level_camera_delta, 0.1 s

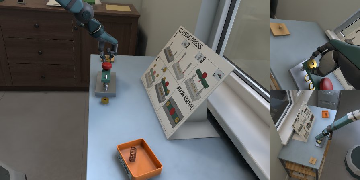R -82 406 926, 0 100 0, 87 0 49, 9, tips 3 28 123, 23 61 125, 7 44 71. Camera 502, 5 51 86, 99 -10 0

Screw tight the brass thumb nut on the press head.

R501500498500500500491t515510498i495490497m500500499
